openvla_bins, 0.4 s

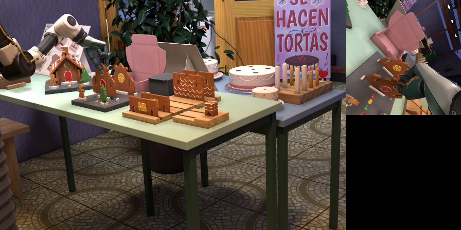R -294 -200 2070, 32 94 8, 70 -30 65, 2, tips 15 38 125, 24 54 126, 8 55 125, -10 42 56, -21 38 54. Base. Camera 536, -7 -96 -29

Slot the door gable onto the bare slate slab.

128 135 130 128 128 128 0 128 128 128 128 128 128 128 128 128 128 128 128 128 128 128 128 128 128
